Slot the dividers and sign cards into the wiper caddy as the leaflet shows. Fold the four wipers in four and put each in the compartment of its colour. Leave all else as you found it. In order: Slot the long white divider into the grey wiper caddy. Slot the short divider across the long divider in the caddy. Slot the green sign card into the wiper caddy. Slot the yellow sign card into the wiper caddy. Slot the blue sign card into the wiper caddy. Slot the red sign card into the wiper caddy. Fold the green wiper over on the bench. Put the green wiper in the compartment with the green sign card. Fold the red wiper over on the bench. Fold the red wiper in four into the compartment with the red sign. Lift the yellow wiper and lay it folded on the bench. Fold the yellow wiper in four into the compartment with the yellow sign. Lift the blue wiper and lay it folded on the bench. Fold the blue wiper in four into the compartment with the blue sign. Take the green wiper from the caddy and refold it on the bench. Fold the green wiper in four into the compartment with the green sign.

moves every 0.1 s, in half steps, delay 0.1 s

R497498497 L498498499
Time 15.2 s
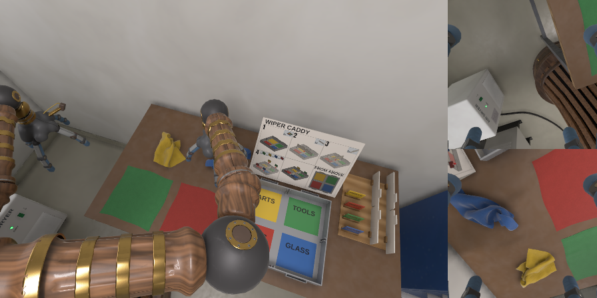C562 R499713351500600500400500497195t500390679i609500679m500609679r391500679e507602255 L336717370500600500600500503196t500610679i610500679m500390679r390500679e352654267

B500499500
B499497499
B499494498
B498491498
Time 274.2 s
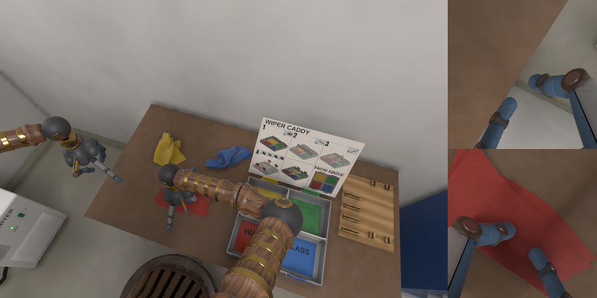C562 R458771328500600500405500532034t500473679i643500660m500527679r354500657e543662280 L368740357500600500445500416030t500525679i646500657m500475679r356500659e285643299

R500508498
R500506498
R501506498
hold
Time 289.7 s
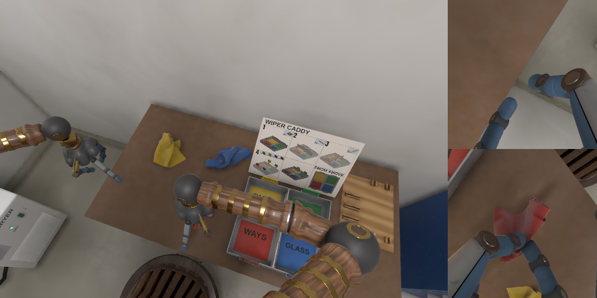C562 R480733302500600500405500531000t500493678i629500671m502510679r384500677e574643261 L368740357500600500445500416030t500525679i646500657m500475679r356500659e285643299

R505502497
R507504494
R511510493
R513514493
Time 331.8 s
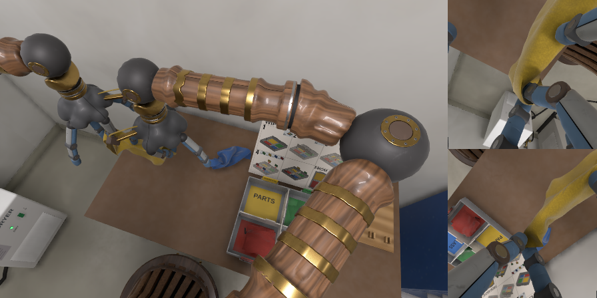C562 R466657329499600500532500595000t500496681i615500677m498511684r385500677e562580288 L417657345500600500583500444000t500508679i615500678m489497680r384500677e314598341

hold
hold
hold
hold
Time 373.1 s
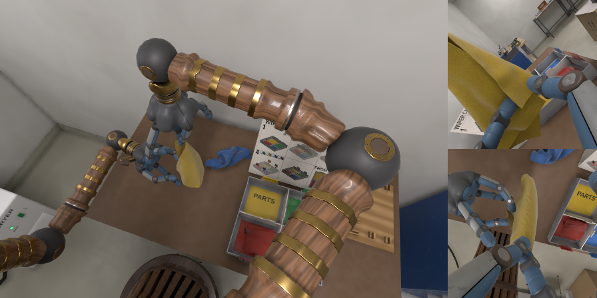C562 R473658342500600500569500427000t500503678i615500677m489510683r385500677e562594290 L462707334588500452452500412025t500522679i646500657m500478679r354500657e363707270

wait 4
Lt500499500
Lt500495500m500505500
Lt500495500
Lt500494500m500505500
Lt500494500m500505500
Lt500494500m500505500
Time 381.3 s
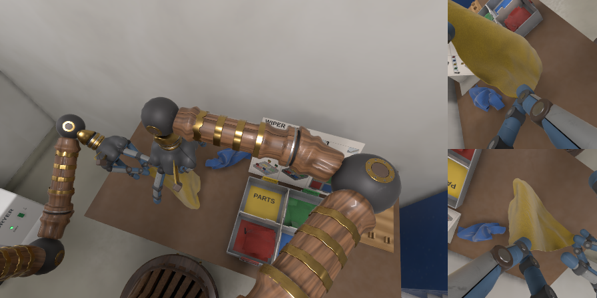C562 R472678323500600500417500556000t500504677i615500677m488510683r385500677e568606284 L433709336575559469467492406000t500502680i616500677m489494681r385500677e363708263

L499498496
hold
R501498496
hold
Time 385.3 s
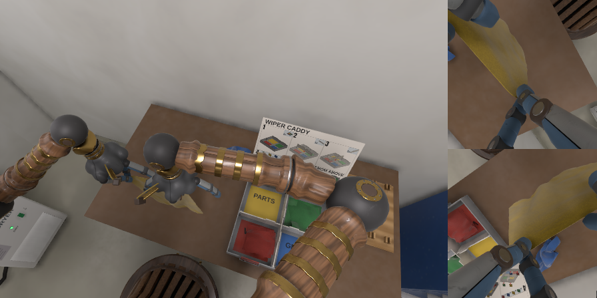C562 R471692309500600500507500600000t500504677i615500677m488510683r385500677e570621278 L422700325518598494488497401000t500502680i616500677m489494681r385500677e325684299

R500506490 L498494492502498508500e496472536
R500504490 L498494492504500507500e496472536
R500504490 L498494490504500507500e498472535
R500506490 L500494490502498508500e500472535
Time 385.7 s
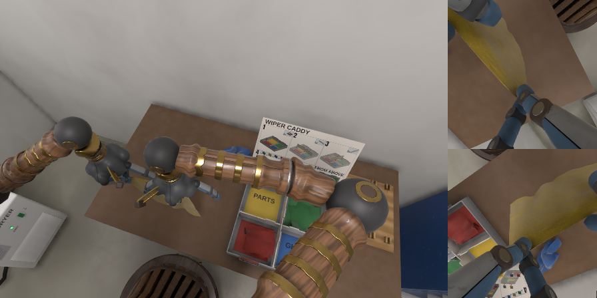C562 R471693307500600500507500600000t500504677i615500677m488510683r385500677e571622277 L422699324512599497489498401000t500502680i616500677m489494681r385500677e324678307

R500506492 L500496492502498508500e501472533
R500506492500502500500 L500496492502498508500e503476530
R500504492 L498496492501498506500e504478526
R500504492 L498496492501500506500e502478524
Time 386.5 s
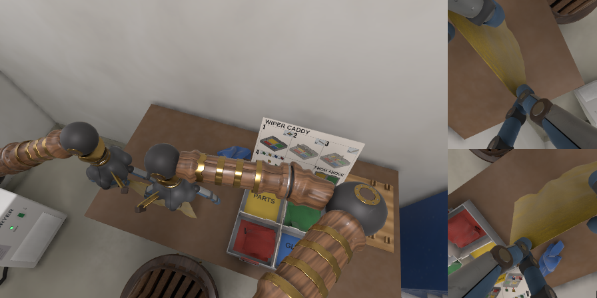C562 R471696305500600500508500600000t500504677i615500677m488510683r385500677e571624276 L422698321503600500491500400000t500502680i616500677m489494681r385500677e324668318

R500504492 L499498494501500504500e499474523
R498504492 L498498492e500474518
R499502494 L499498494500500502500e496474519
R501502494 L499498494e496474517
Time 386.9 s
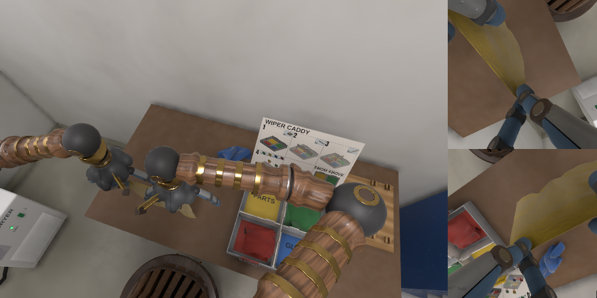C562 R471697304500600500508500600000t500504677i615500677m488510683r385500677e571625276 L422698320501600500491500400000t500502680i616500677m489494681r385500677e323663323

R501502494 L499498494e495476515
Le498486509
hold
hold
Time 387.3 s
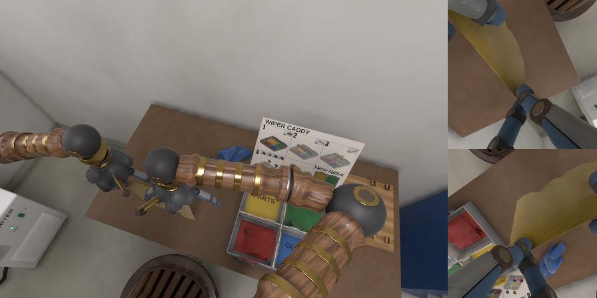C562 R471697303500600500508500600000t500504677i615500677m488510683r385500677e571625276 L421697320501600500491500400000t500502680i616500677m489494681r385500677e322659325

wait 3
L500500498
R501504498 L500504498e499488506
R501508498 L498508499e494478512
R501516498 L498516499e492476510
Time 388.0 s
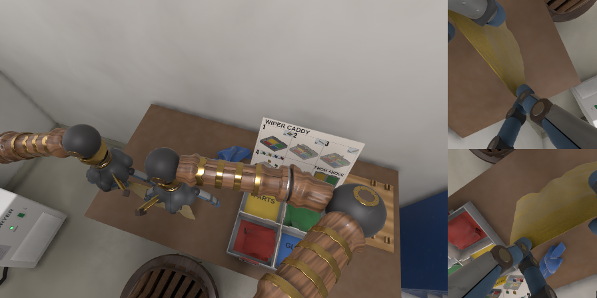C562 R471698304500600500508500600000t500504677i615500677m488510683r385500677e571625276 L421698320501600500491500400000t500502680i616500677m489494681r385500677e321657326

R501524498 L498524500e492476508
R502530500 L500528502e491472512
R502532501 L500532502e490464517
R504534501 L499534502e492458518
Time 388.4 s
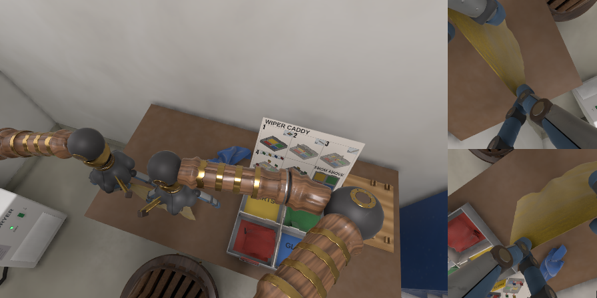C562 R471704304500600500508500600000t500504677i615500677m488510683r385500677e571629275 L422704320500600500491500400000t500502680i616500677m489494681r385500677e319651329

R505534503 L499534504e494460518
R505534505 L500532508e498480509
R507530513 L503530514e502498501
R510526518 L505526521
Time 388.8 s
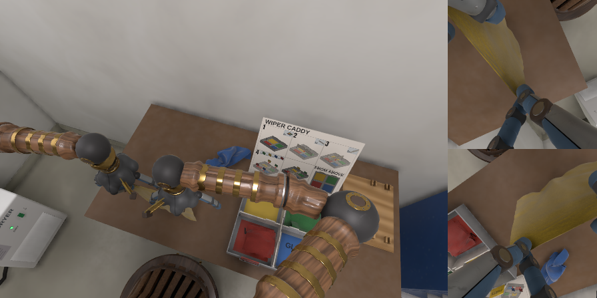C562 R472712306500600500508500600000t500504677i615500677m488510683r385500677e570632274 L422712322500600500491500400000t500502680i616500677m489494681r385500677e318647331

R512522524 L508522525
R512518526 L508518527
R513516528 L509516529
R513516528e497496505 L509516529
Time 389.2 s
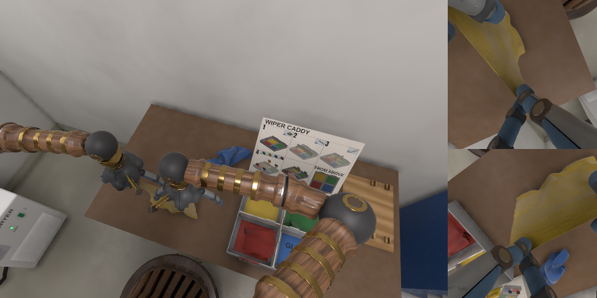C562 R474717311500600499508501600000t500504677i615500677m488510683r385500677e570633274 L424717328501600500491500400000t500502680i616500677m489494681r385500677e320648331

R513516528 L509518529
R513518528 L508518527
R512518526 L508518527
R512518526 L508518527
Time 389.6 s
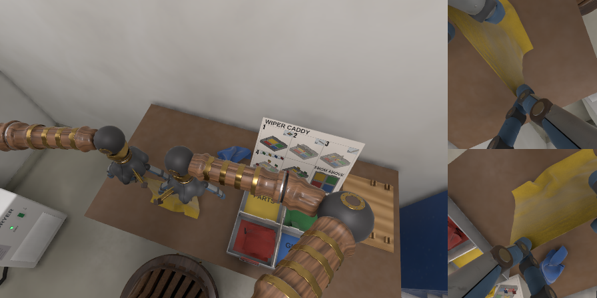C562 R476721318500600499508501600000t500504677i615500677m488510683r385500677e569634274 L426721335501600500491500400000t500502680i616500677m489494681r385500677e322648332

R512520526 L508520527
R512522524 L508520525e516500508
R512522524 L508522525e517498510
R512520524 L508522527e515506505
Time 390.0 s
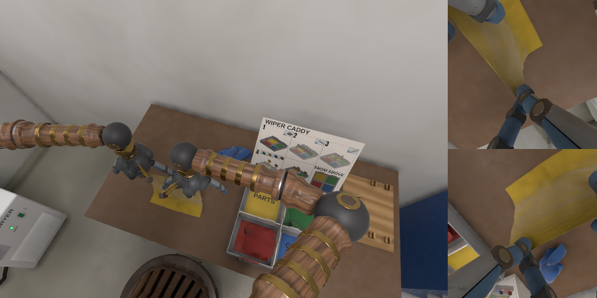C562 R478726324500600499508501600000t500504677i615500677m488510683r385500677e567635275 L428725341500600500491500400000t500502680i616500677m489494681r385500677e324649333

R512520524 L508520525e517524494
R512522524 L508520525e517524494
R512522524 L506522525
R512522524 L506522525
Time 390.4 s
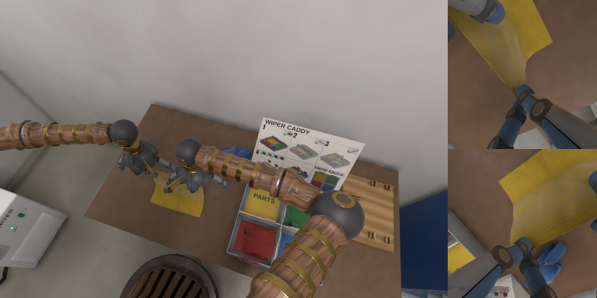C562 R480731330500600499508501600000t500504677i615500677m488510683r385500677e566637276 L431730347501600500491500400000t500502680i616500677m489494681r385500677e327653332

R512522524e490500511 L508522525
R512522524e490500511 L508522525
R512520524 L508522525
R512522524 L508522525
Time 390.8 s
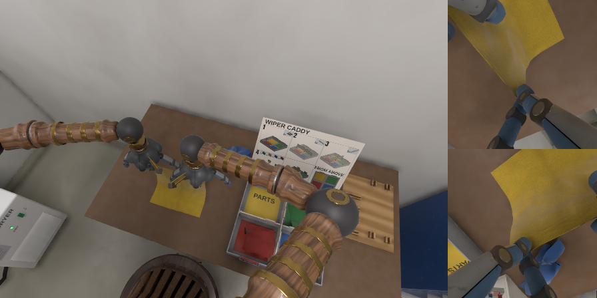C562 R482736336500600499508501600000t500504677i615500677m488510683r385500677e564638278 L432736353501600500491500400000t500502680i616500677m489494681r385500677e330654333

R512522526 L508520525
R512522524 L508520525
R512520524 L508522525
R512520524 L508522525
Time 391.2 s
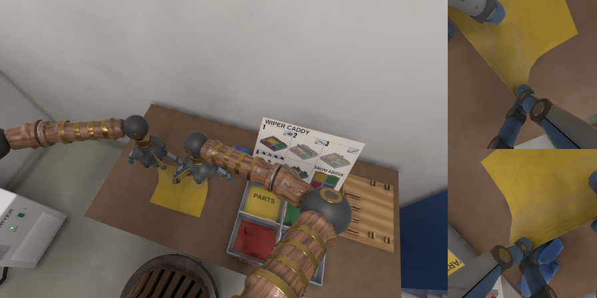C562 R484741342500600499508501600000t500504677i615500677m488510683r385500677e561640279 L434741359501600500491500400000t500502680i616500677m489494681r385500677e334655334

R512520524 L508520525
R511520522 L505518523e523498509
R510516518 L505516519
R507510513 L503512514
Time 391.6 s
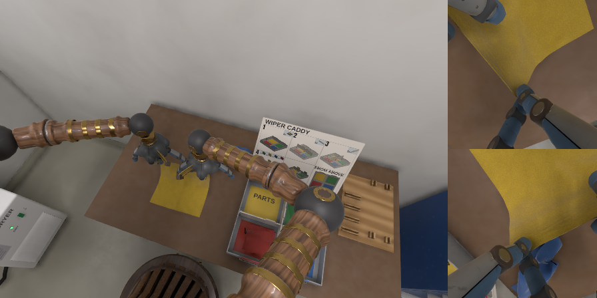C562 R486746348500600499508501600000t500504677i615500677m488510683r385500677e559642281 L436745365501600500491500400000t500502680i616500677m489494680r385500677e338655335

R504506507 L501506506
L499502502
hold
hold
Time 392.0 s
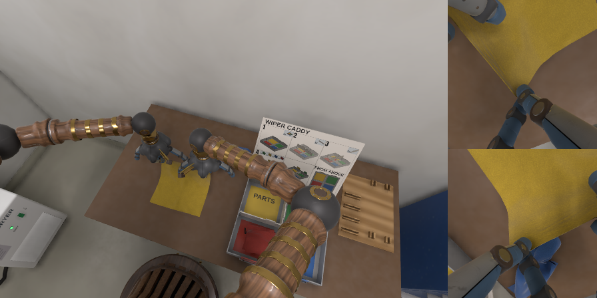C562 R486747349500600500508500600000t500504677i615500677m488510683r385500677e558643281 L437747366501600500491500400000t500502680i616500677m489495680r385500677e338656335

R503498495502500500500 L497498495502498501500
R502498489504498499500 L496498491
R498500484506498499500e507496496 L494500483504498501500
R496500476508498498500 L490500476508496500500
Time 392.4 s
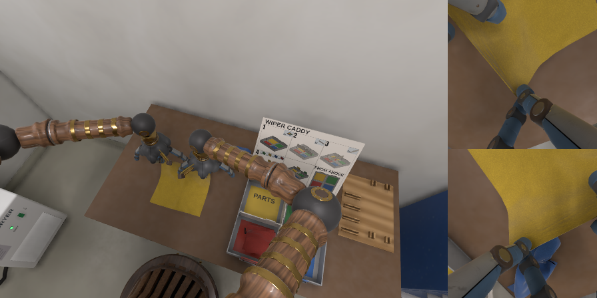C562 R486747348500600502506498600000t500504677i615500677m488510683r385500677e559642280 L437747365500600501492501400000t500502680i616500677m489495680r385500677e337656334

R493498471510496500500 L489500470510496500500
R492498467512496499500 L488500468512496499500
R492502467512496499500 L488500466512496499500m511545463e485506489
R492502467512496499500 L488502466513494501500
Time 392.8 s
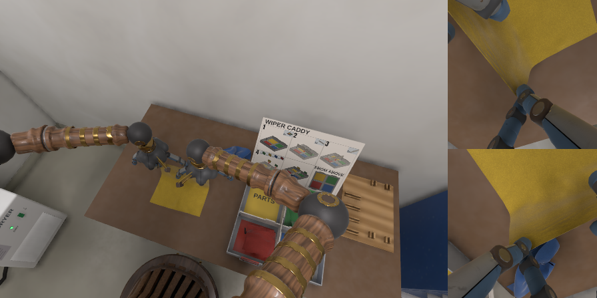C562 R484747343500600510503490599000t500504677i615500677m488510683r385500677e563644275 L435747359501600509495509401000t500502680i616500677m489495680r385500677e332659331

R492504467512496499500 L488502468513494501500
R492506467512498499500 L488504468510496500500
R494508466512498499500e511510479 L488506468512498499500
R494508466514500499500e510510479 L488508466515498501500
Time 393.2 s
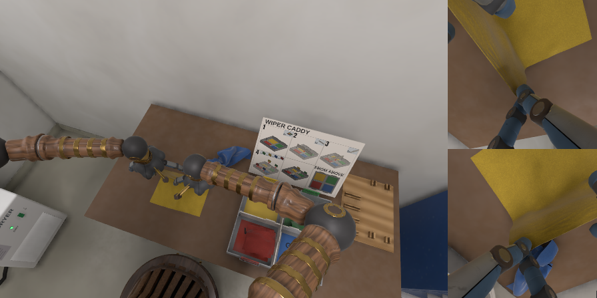C562 R482749336500598519501481598000t500504677i615500677m488510683r385500677e566646270 L432748352501598518498518402000t500502680i616500677m489495680r385500677e329661327

R492508467514500499500e507518476 L486508466513498501500
R492510467512500499500e506522472 L486510468513500501500
R493510469512502499500e504522472 L489512470515500501500
R495512470514502499500 L489512470515500501500
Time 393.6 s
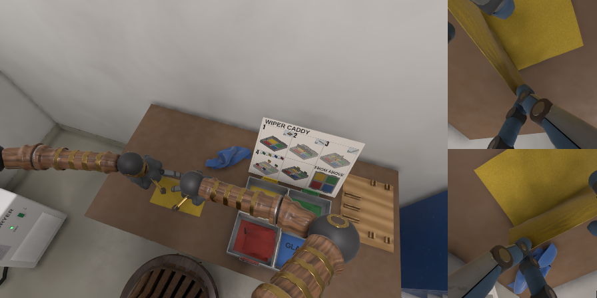C562 R480751330500596528500472596000t500504677i615500677m488510683r385500677e568651263 L430750346501596527499528404000t500502680i616500677m489495680r385500677e326664324

R495514468514500499500 L489514470515500501500
R495516470512500499500 L489516470513500501500e503512493
R494518473512500499500 L489518472513500501500e504510493
R494520473512500499500 L488520474513498501500e504514489
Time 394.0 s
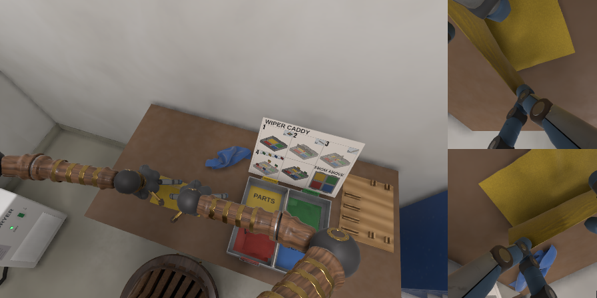C562 R478754324500593537501463593000t500504677i615500677m488510683r385500677e569656257 L428753340501593537498537407000t500502680i616500677m488496680r385500677e326666321

R494520475510502498500 L488520476511498502500
R494522475510502498500 L490522476510500500500
R496522476512500499500 L491524478510500500500
R496522476512500499500 L489524478511500502500
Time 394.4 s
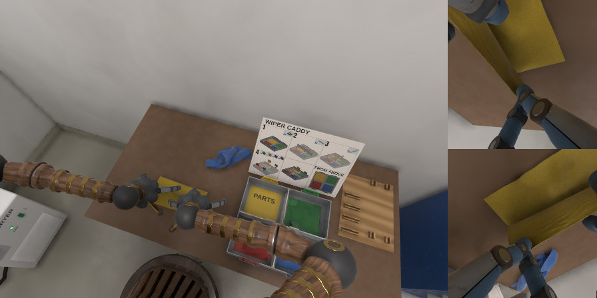C562 R477759319500589545500455589000t500504677i615500677m488510683r385500677e568662251 L427758335502590544499544410000t500502680i616500677m488496680r385500677e326670318

R497524478510502500500 L491526478511500502500
R497526480508500498500e494516485 L492526481510500500500
R498528482506500499500e493514489 L491528486508498500500
R499528486506502499500e492518485 L492530485506498501500
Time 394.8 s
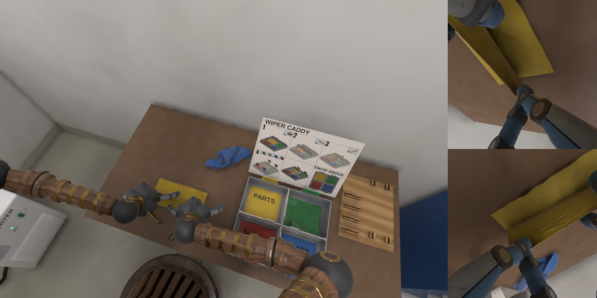C562 R475764315500586551500449586000t500504677i615500677m488510683r385500677e566666246 L425764331502586551499551414000t500502680i616500677m488496680r385500677e327673315

R501524487506502499500 L493526487506500501500
R501520487504500499500 L493522489
R502514491504500499500 L494516491504500501500
R503508493 L495510495
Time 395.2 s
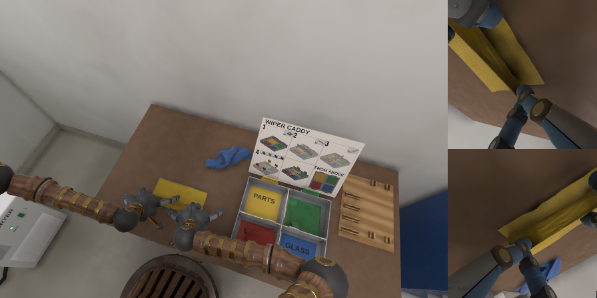C562 R475769313500584554500446584000t500504677i615500677m488510683r385500677e565670244 L425769328502584554499554416000t500502680i616500677m488496680r385500677e328675314

hold
hold
R504500499
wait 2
Rt500525481m510450460 L496500501500498502500t500467477m510543464
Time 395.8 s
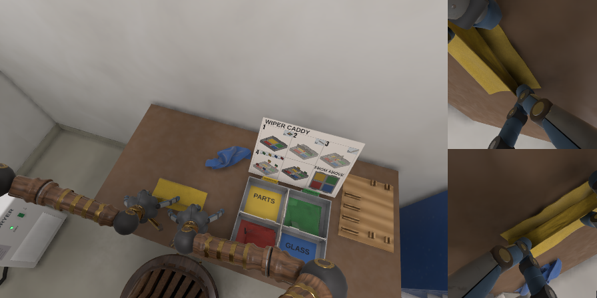C562 R475770313500584554500446584000t500504677i615500677m488510683r385500677e565670243 L424770328502584555499555416000t500502680i616500677m488496680r385500677e328676313

Rt500513490i508500496m509461472r492500496 Lt500479487i507500497m510532475r492500496
Rt500494499i517500491m510487489r481500490 Lt500498495i520500489m509506493r483500491
Rt500482502i527500483m511507496r478500487 Lt500513499m510487500r478500487
Rt500479503i523500484m508515499r482500488 Lt500517500i518500488m510481502r481500488
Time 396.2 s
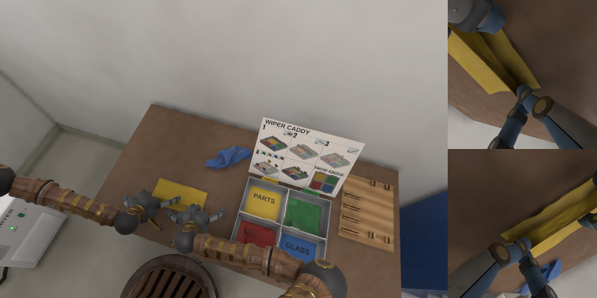C562 R475770313500584554500446584000t500502675i627500671m488510681r372500671e565670243 L424770328501584555499555416000t500504679i629500670m487496678r373500672e329676313

Rt500477503m514512497r488500491 Lt500519500i513500489m514482501r486500489
Rt500489501m506507499r491500492 Lt500508499i509500492m506491500r491500492
Rt500498500m503500499 Lt500502500i505500495m502499500r495500496
Rm499498501r496500496 Lm499502501
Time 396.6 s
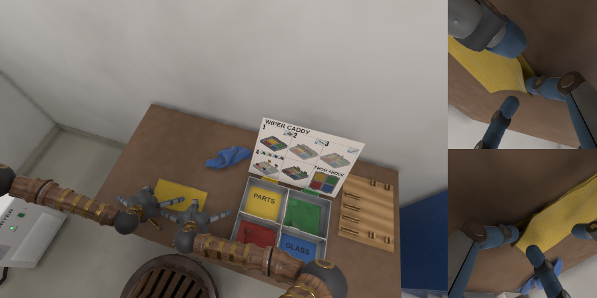C562 R475770313501584554500446584022t500479678i646500658m501521678r357500661e565670243 L424770328501584555499555416022t500520678i644500659m501479678r359500662e329676313

Rt500502501r497500497 Lr496500496
Rr497500497 Lr498500498
hold
Rr497500497 L500500498
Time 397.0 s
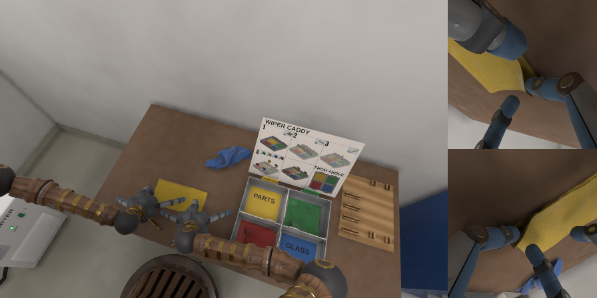C562 R475770313501584554500446584018t500482679i646500658m500519679r360500663e565670243 L424770328500584555499555416019t500519678i646500657m500481679r354500657e329676313

Rr497500497
Rr497500497
R499498496r497500497 L499498496t500501501
R497496495r497500497 L499496494
R495494489r497500497 L495494489
R494492483 L491494486e497494505
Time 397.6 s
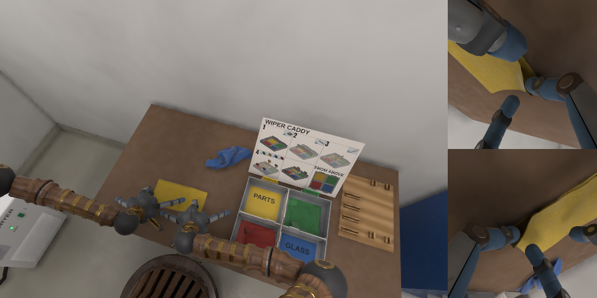C562 R475770312501584554500446584018t500481679i646500658m500519679r363500665e565670243 L424770327501584554499554416019t500520679i646500657m500481679r354500657e328676313

R493494479r495500496 L489494480t500499500
R492496475r494500495 L490494476
R493496477 L491496478
R493496481r495500496 L492498481
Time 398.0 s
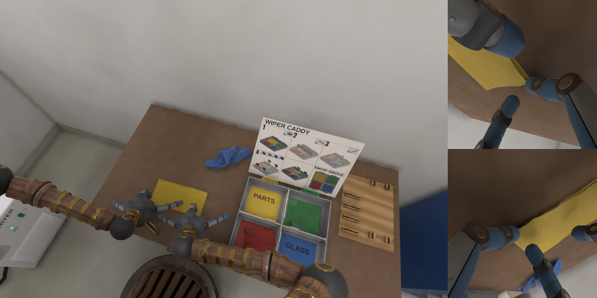C562 R473769307501584554500446584018t500481679i646500658m500519679r360500663e565671241 L421769323501584555499555416019t500519679i646500657m500481679r354500657e327675313

R495498487r495500496 L493498487
R496498491r495500496 L496498491
R497494495498500500500r497500497 L495494495
R499488496496500501500 L493490497498500499500
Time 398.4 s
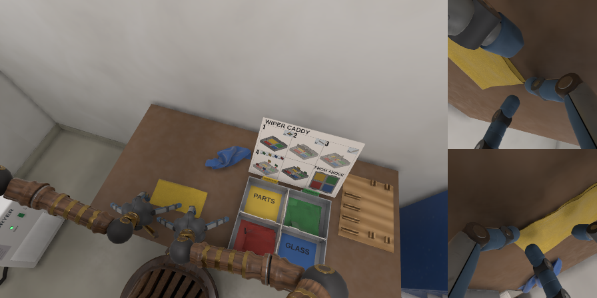C562 R473768305500584554500446584018t500481679i646500658m500519679r356500659e565671240 L420768321501584555499555416018t500519679i646500657m500481679r354500657e326675312

R499478494492500500500 L485480499494500499500
R496468493490500500500e507480523 L478470501492500500500
R495456495485500499500 L471460501488500501500
R495452497481498498500 L467456500486500501500
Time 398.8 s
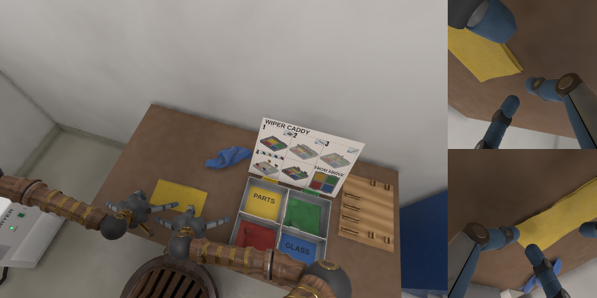C562 R472761304500588547500453588018t500481679i646500658m500519679r354500658e567667244 L416762321501587549499549413018t500519679i646500657m500481679r354500657e320670314

R492460500481494498500 L463452507486500501500e456450514
R492470502485488497500 L460452512484500502500e452442515
R495476505486484495500 L459456518484500500500e449440512
R496478507485484495500 L458460524484498500500e451438509
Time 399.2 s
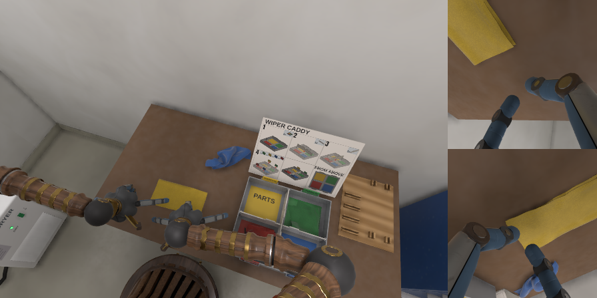C562 R471754304500593536492465593018t500481679i646500658m500519679r354500658e568661253 L407752323501592538498538408018t500519679i646500657m500481679r354500657e309657316

R493478506485486495500 L457460528484498502500
R494476508486486495500 L457460527484500502500
R494478508486486495500 L459462526484500500500
R496478507487486497500 L461462526484500500500
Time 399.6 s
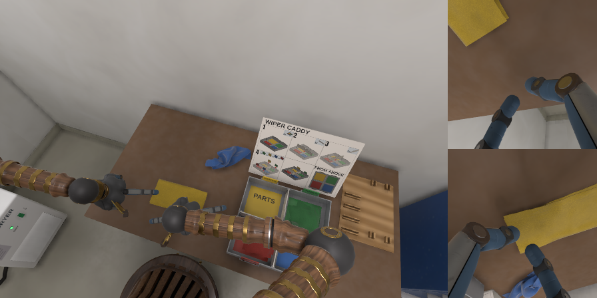C562 R469750306500597525480476595018t500481679i646500658m500519679r354500658e566654262 L398744329501596527499527404018t500519679i646500657m500481679r354500657e298643317

R495482505489488496500 L466468520486500501500
R497486503491490496500 L475474516490500500500e483452508
R499490502494494499500 L484482510494500499500
R500494500496496501500 L491490504496500501500
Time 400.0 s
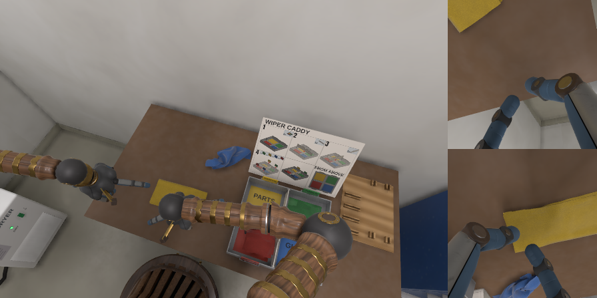C562 R468747307500598518472483594018t500481679i646500658m500519679r354500658e565650268 L391738333501598519499519402018t500519679i646500657m500481679r354500657e293633317

hold
hold
L501498498
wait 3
R503498497
R503500497
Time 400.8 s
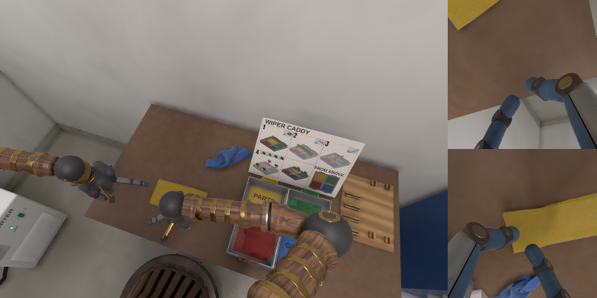C562 R468746307500599517471484594018t500481679i646500658m500519679r354500658e565650268 L391738333500598518499518402018t500519679i646500657m500481679r354500657e293632317

hold
hold
R501498498
hold
R500500500500498498500t500495499m500505500
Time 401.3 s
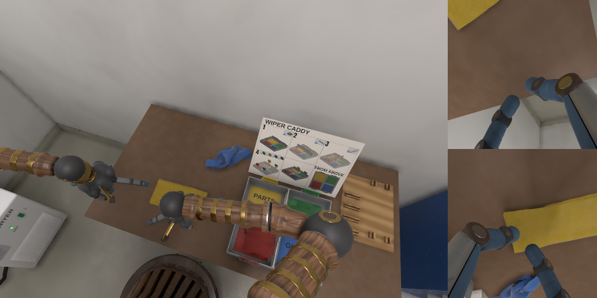C562 R468746307500599517471484594018t500481679i646500658m500519679r354500658e565650268 L391738333500598518498518402018t500519679i646500657m500481679r354500657e293632317

R499502502500496498500t500492499m500508500
R496504507498490500500t500493500e492486520
R491508514498482499500
R487514522498474499500
